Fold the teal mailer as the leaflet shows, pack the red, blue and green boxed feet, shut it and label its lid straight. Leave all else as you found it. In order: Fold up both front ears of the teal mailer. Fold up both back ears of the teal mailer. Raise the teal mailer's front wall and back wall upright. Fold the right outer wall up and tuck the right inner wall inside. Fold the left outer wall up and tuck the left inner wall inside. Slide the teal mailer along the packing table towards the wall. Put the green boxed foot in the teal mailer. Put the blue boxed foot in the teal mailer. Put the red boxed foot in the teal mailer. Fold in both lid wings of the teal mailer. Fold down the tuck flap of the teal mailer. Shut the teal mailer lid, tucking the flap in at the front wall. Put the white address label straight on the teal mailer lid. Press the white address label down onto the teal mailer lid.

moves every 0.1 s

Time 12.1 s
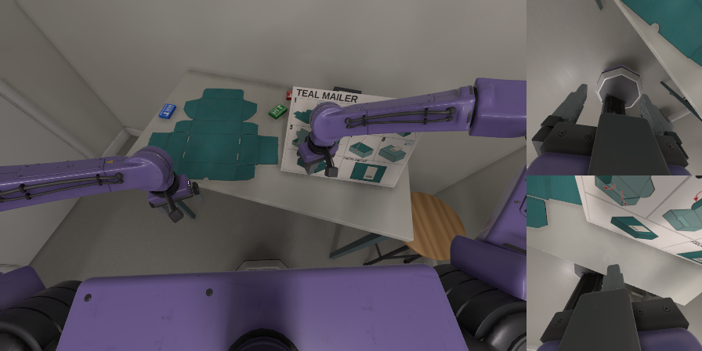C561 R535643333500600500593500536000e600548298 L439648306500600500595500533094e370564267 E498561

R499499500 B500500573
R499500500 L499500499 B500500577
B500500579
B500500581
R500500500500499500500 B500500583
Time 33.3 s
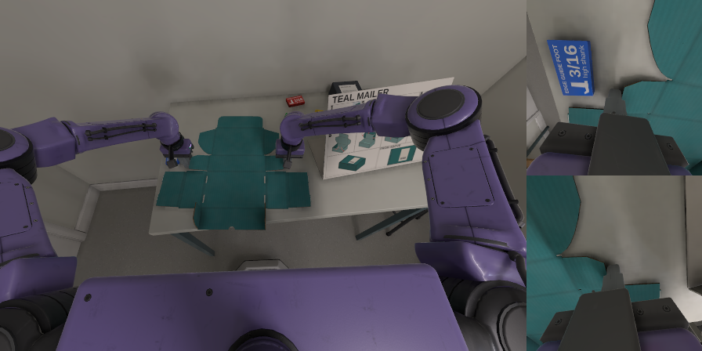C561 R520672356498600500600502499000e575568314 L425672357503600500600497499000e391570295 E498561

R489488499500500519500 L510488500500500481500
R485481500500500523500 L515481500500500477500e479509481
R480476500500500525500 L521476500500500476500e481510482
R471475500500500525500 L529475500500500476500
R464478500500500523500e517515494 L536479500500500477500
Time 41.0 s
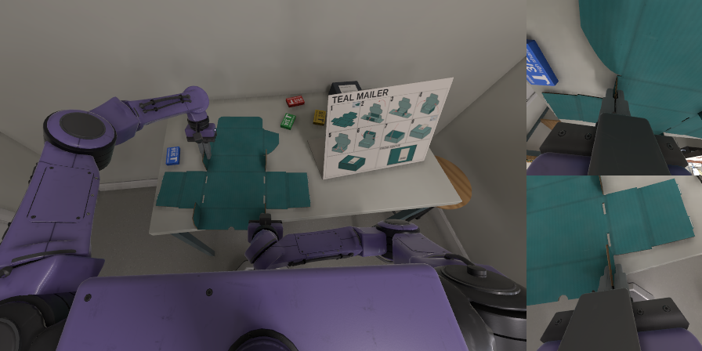C561 R500667303501578562600500499007e582634278 L444665362500595469600500499006e417575309 E498561

R500502500498500500500 L500502499501500500500
R500500500493500500500 L500500499505500500500e486494496
R500498502487500500500 L500498497511500500500
R500495504476500500500 L499494495519500500500
R500492507468500500500 L499491492527500499500
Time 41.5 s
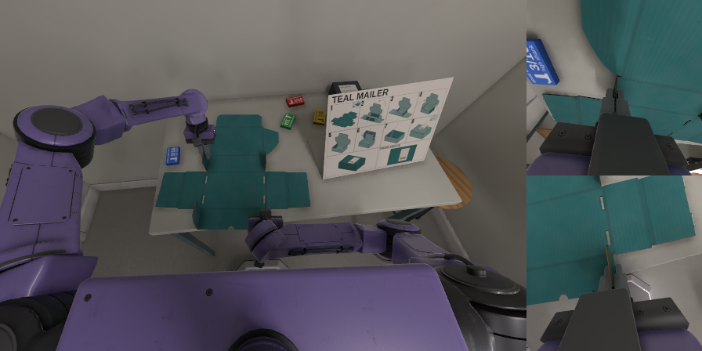C561 R500666303501588548600499500007e582634278 L444664361499598482600501500006e411571307 E498561

R500491509462500500500e487502504 L500489489531501499500
R499491511460501501500e487494518 L501488487533501498500e460461472
R499492512459501501500e491479535 L503489485533501498500e467466473
R499492514459502501500e494469545 L503490483533501498500e472473475
R500493516458502501500e492468541 L504492482533501497500e474484477
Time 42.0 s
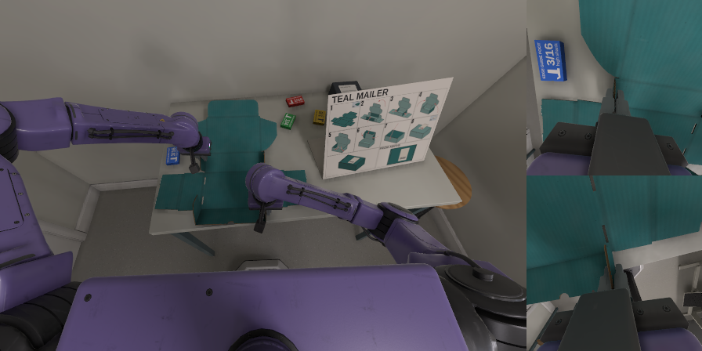C561 R500663307501600495600499501007e579629287 L442660357497596529600504500006e397556298 E498561

R499494517458502501500e487474533 L505495481532502496500e472500478
R499497517458502501500e484474530 L506497483527502496500e473512482
R499499517460502500500e481474529 L507499486521502496500
R499501515466502500500 L506501491512501497500
R499502513474502500500
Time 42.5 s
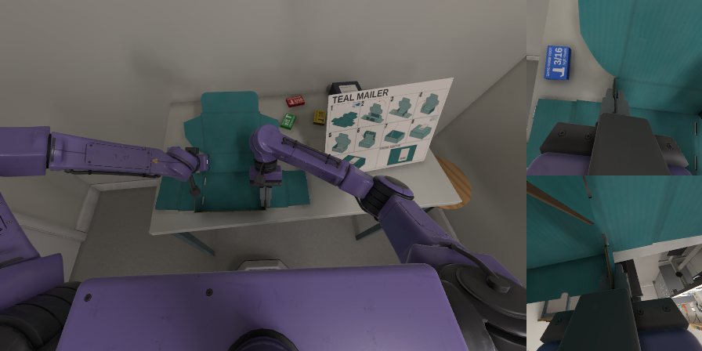C561 R500661313500583443600500500007e573618300 L443657352499581559600501500006e388558291 E498561

L505504497501501498500
R500502505493501500500 L504504497500501498515
R500502503498501500500
hold
R500502501
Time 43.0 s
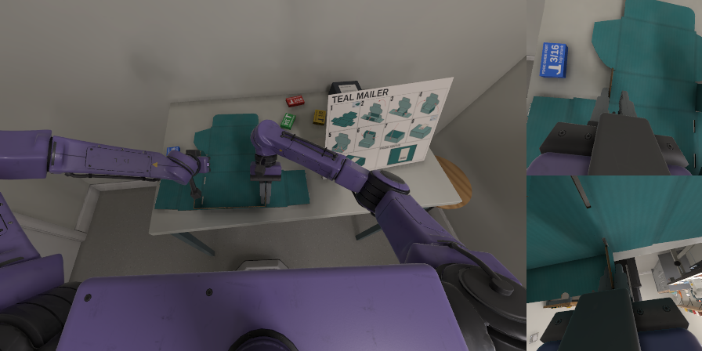C561 R500661314499577436600500499007e570615302 L444658351500581559600500500022e387559290 E498561

L500500501499501500500
R500502500 L500501502494501500500
L500502503487500501500
L499504504477500501500
L499504506469499501500e528479516
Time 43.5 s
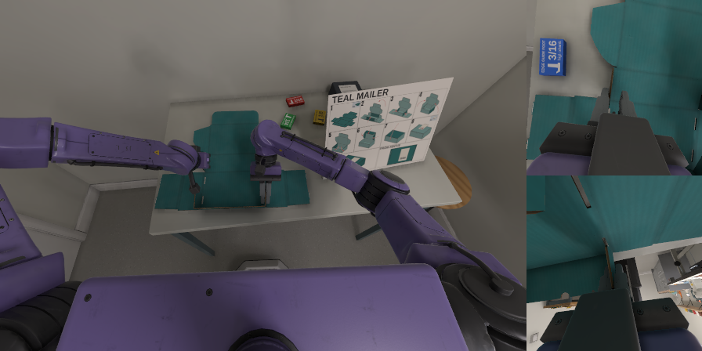C561 R500661314499577436600500499007e570615302 L443660352499589545600501499022e391555292 E498561

L500503508464499500500e528493519
L502503509460499499500e525511521
L503504507457500498500e529525526
L505504506455500498500e537537530
L505504505455501497500
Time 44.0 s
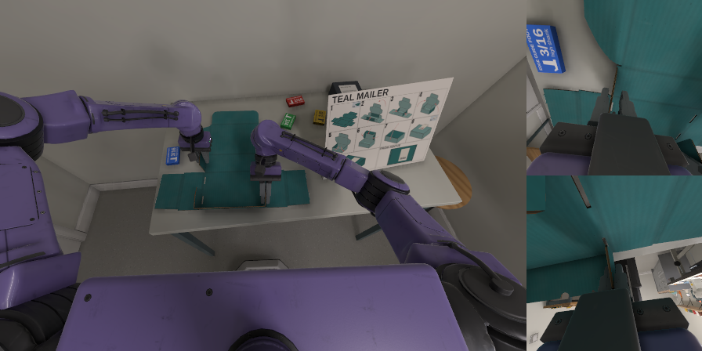C561 R500661314499577436600500499007e570615302 L443661356497600492600503500022e402559301 E498561

L506503505461501497500
L505502504470500497500
L504501503481500498500
hold
hold
